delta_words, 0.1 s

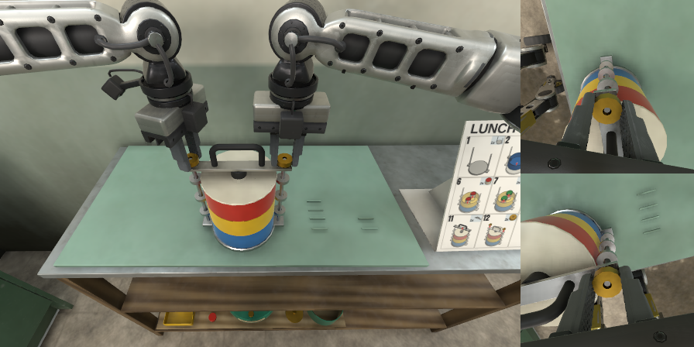R 46 286 315, 0 100 -1, 100 0 -3, 27. L -131 285 315, 0 100 0, 34 0 94, 27. Base. Head 0 46. Camera 518, 0 72 69, 100 0 0

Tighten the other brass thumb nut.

R right 0 cw 6 close 5 L cw 6 close 5 B500500500
